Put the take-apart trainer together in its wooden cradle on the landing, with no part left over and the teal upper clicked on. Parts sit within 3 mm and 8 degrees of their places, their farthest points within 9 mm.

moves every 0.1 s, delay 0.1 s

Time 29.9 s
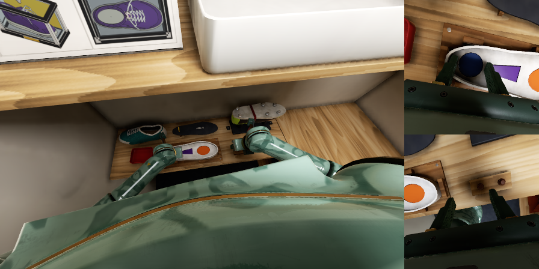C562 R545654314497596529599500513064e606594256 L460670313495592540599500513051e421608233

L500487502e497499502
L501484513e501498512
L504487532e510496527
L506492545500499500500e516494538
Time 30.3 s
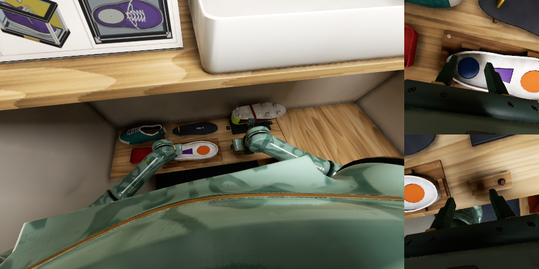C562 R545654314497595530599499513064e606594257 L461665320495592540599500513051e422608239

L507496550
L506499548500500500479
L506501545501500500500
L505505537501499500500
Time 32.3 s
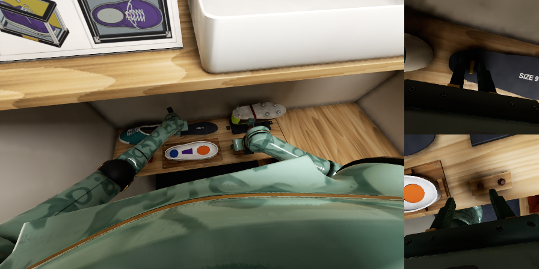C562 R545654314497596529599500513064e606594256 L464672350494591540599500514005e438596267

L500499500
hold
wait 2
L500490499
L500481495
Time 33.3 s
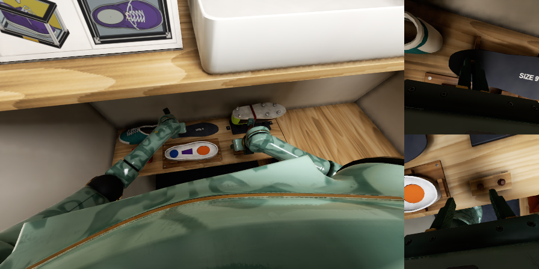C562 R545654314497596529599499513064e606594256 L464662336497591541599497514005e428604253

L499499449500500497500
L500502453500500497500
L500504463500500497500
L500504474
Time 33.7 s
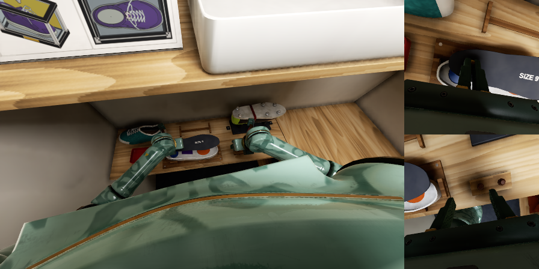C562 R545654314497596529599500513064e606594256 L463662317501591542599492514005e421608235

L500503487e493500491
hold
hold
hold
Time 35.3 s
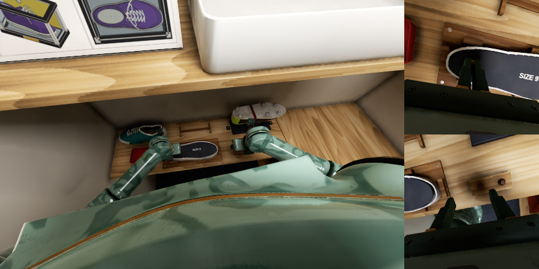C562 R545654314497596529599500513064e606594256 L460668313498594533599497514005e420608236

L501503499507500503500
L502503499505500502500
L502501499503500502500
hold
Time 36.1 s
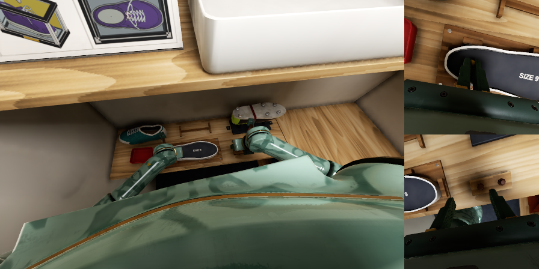C562 R545654314497596529599500513064e606594256 L461669313494591541599500514022e421608233

L500500500
L500499500
L500491500
L499481500500499499500
L494469503499494497500e499500500
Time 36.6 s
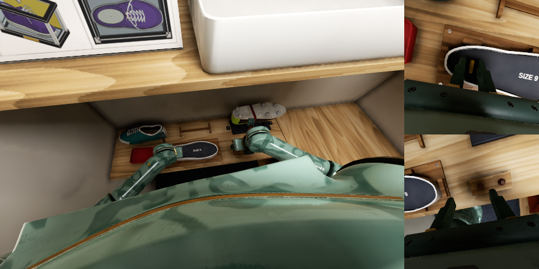C562 R545654314497596529599500513064e606594256 L461666313494591541599500514022e421609233

L489460507498488495500e503501502
L481462514497479491500e510502506
L474470519496471488500e516501510
L471479522495467487500e518500515
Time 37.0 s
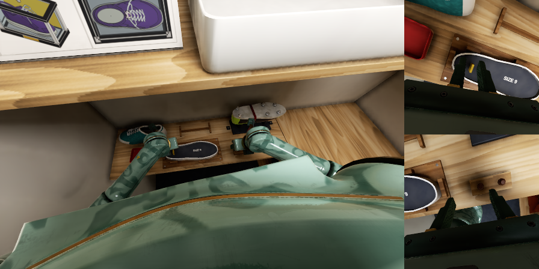C562 R545654314497596529599500513064e606594256 L454651317495593536592491537022e424609235

L470488523495466488540e518499519
L469495523495465489540e516497522
L469499523495465490540
L469502523495465490536
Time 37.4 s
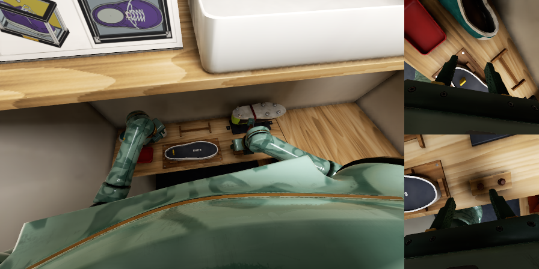C562 R545654314497596529599500513064e606594256 L439646329496597525553480582076e431608244

L469506523495465491500
L470512522495467493500
L473517520496469494500
L479524516497475496500
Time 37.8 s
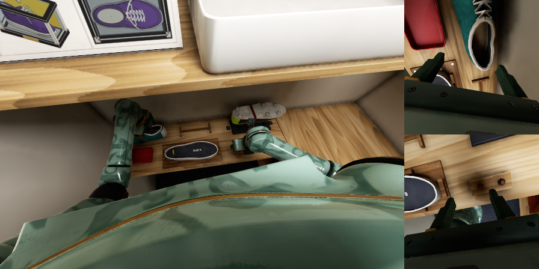C562 R545654314497596529599499513064e606594256 L428650337498599517510483598098e433602257

L485528511498483498500
L490525506499491500500
L495520503500496500500
L498511501
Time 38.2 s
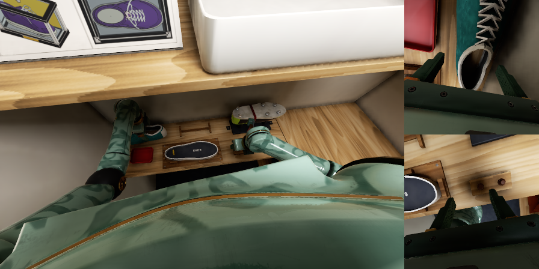C562 R545654314497596529599500513064e606594256 L422662342499599513486487598098e431599263

L499503500
hold
hold
L500506501
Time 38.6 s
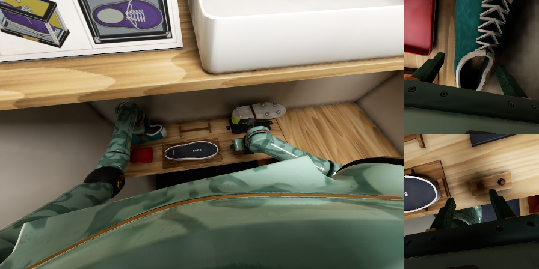C562 R545654314497596529599500513064e606594256 L422663342498599514486486598098e431599263

L500512503
L500516504500499500500
L500517503
L500513502
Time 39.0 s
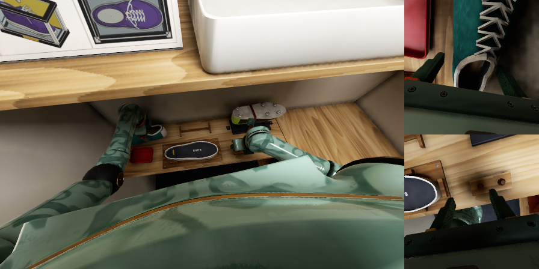C562 R545654314497596529599500513064e606594256 L422670343498599513485487598098e430596266

L500507501
L500503501
hold
hold
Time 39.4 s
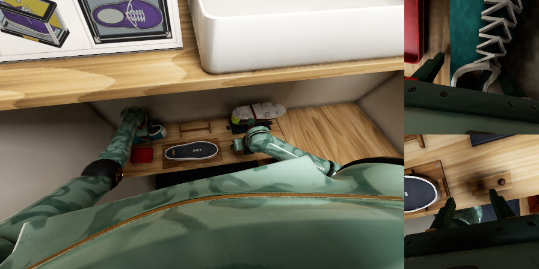C562 R545654314497596529599500513064e606594256 L422672344498599513485486598098e430595267

L500499499500500500471
hold
hold
hold
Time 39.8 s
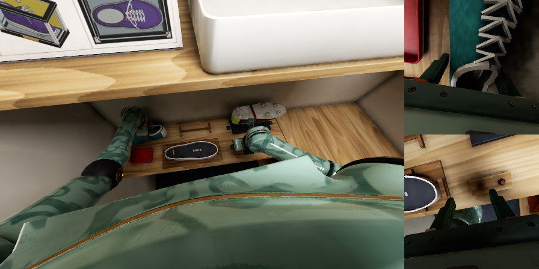C562 R545654314497596529599500513064e606594256 L422672343498599513485486598081e430595267

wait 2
L500490500
L501479498e498507490
L504466491500505501500
L506459481499512502500
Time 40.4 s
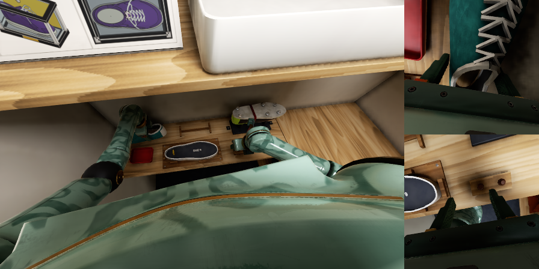C562 R545654314497596529599500513064e606594256 L423663342498599514488486598081e430599262

L510466468497523503500
L514480458495532504500
L516490455495537504500e499516464
L516494457495539504500e495512466
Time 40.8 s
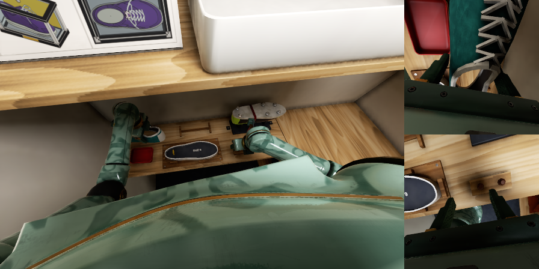C562 R545654314497596529599500513064e606594256 L429653326498599510531491595081e432606248

L518496463495539503500e495508474
L520497471495539502500
L522498479495539502500
L522499484495539502500
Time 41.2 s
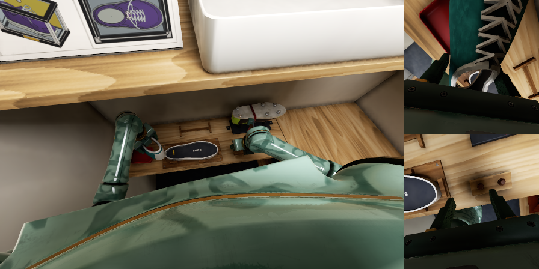C562 R545654314497596529599500513064e606594256 L437652313498600505579499561081e430609239

L523499490495539501500
L523499495495539500500
L523500498496539499500
L523500500496538499500
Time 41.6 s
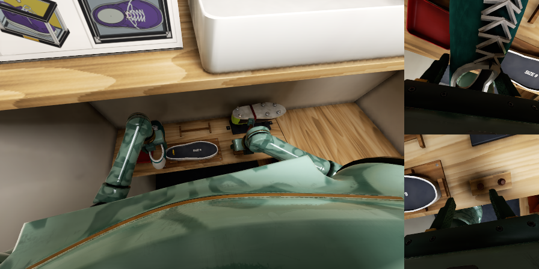C562 R545654314497596529599499513064e606594256 L446652310498600499599502514081e428608242

L522499502496538499500
L522498504496538498500
L521499506496538497500
L521499508496538497500
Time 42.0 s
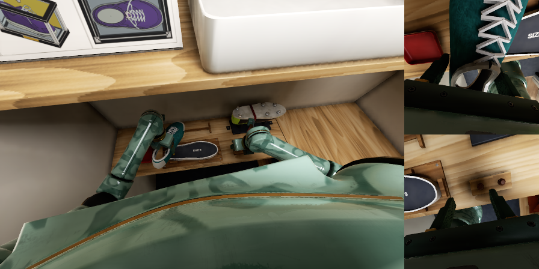C562 R545654314497596529599499513064e606594256 L455652311498600494590500457081e429605249

L521500509496538496500
L521500510496538496500
L520503510497538495500
L519506510497536495500
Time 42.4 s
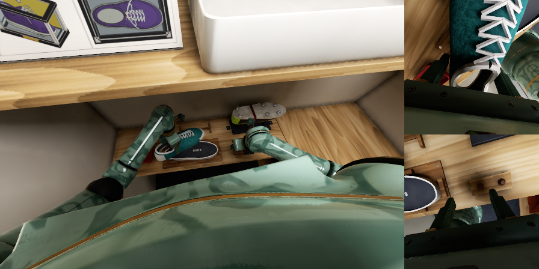C562 R545654314497596529599499513064e606594256 L464652315497599488551491415081e431601259

L514510507498527496500
L509512504499517497500
L504508502500508498500
hold
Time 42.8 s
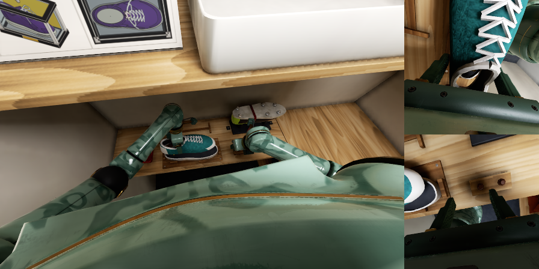C562 R545654314497596529599500513064e606594256 L470657318497599485517486403081e434598264

L500500499500500500500
hold
L500500499
L501503493503501499500
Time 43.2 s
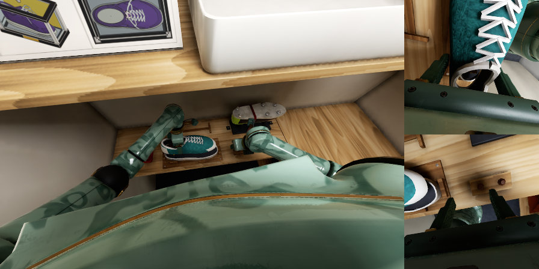C562 R545654314497596529599500513064e606594256 L470657318498599486517486402081e434598263

L502507487505503499500
L502509488505503499500
L502508494504501500500
L502506498
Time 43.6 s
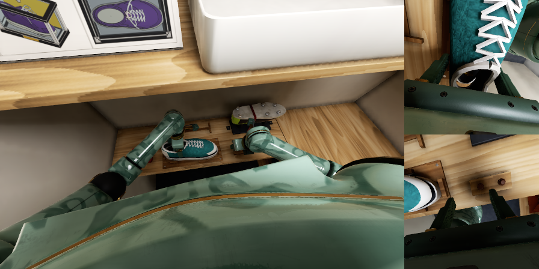C562 R545654314497596529599500513064e606594257 L471661314498600492513492401081e432602258

L503503500
L505500499500500499500
L505499498
L504501499499500499500
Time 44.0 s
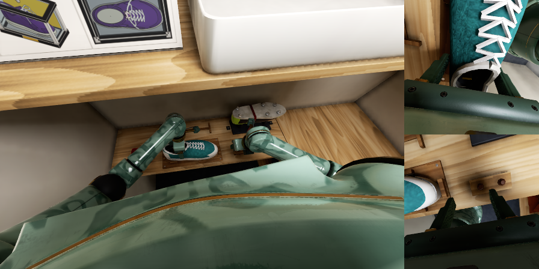C562 R545654314497596529599500513064e606594256 L472662313498600493514493401081e432602258

L502503500497500498500
L500503500495500497500
L499503500495500497500
hold
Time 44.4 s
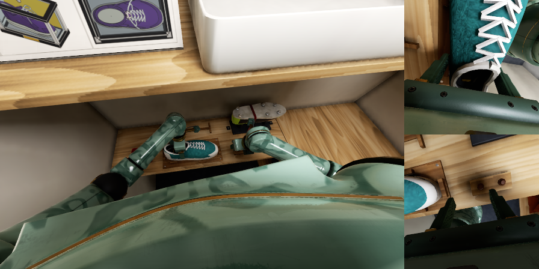C562 R545654314497596529599500513064e606594256 L472663313501599488514488402081e433601259

L500500499
hold
hold
L500501499
L500503499
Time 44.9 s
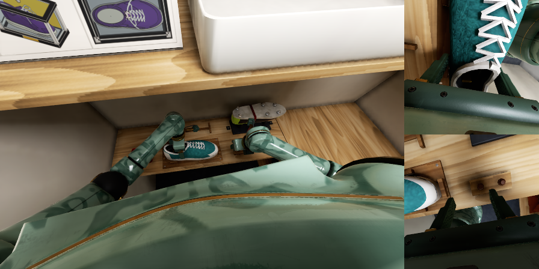C562 R545654314497596529599500513064e606594256 L472663313502599487514487402081e433601259

L500504499
L500506499
L499508499
L499509499
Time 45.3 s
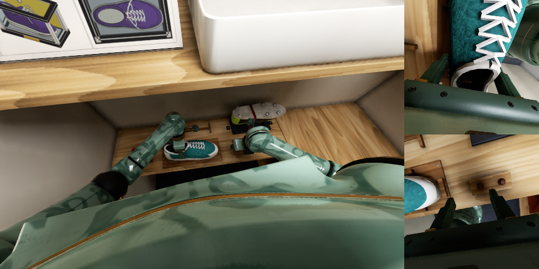C562 R545654314497595530599499513064e606594257 L472664314502599487514487402081e433601260

L499510499
L500511499
hold
hold
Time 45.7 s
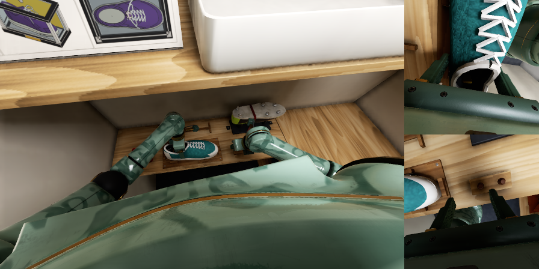C562 R545654314497595530599499513064e606595257 L472664315502599487514487402081e434601261

L499508499
L499505499
L499502499
L499498499
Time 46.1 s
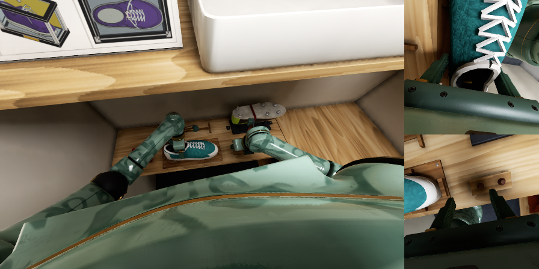C562 R545654314497596529599500513064e606594256 L472664314502599488514487402081e433601260

L500495499
L500492499
hold
hold
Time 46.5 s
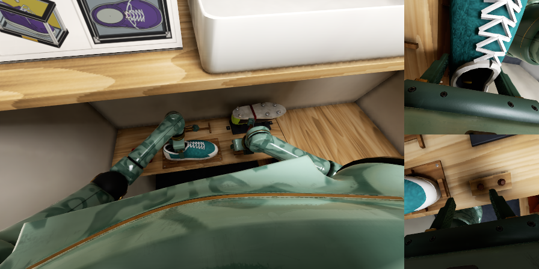C562 R545654314497596529599500513064e606594256 L472662313501599487514487402081e433601259

L500498499499501499500
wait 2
L500500499
L500501499
L500503499
L500504499500501500516
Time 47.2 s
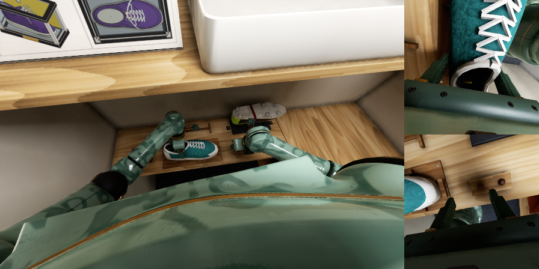C562 R545654314497596529599499513064e606594256 L472663314502599487514486402081e433601260

hold
hold
hold
L500499500
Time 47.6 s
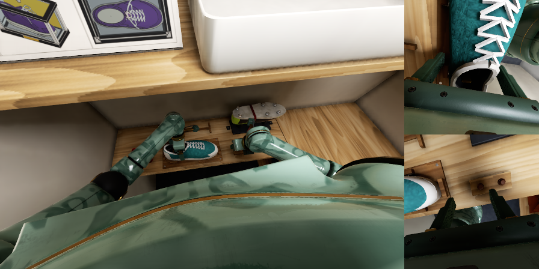C562 R545654314497596529599500513064e606594256 L472664313502599487513486402097e433601260

L500493501
L499484502501500500500
L499472504505500501500
L499462504510500502500
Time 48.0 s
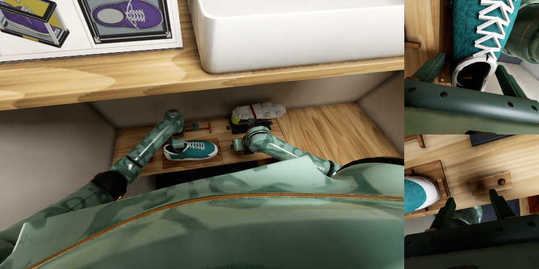C562 R545654314497596529599500513064e606594256 L472657314502599490513490401097e432601259

L499459497513500502500
L501461488514500502500
L503467479514500502500
L503474473513499502500
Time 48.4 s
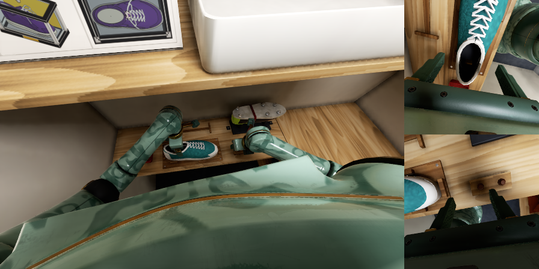C562 R545654314497596529599500513064e606594256 L473640310499599511513511401097e426604252

L503481475509499502500
L502488483506500501500
L501495492
hold
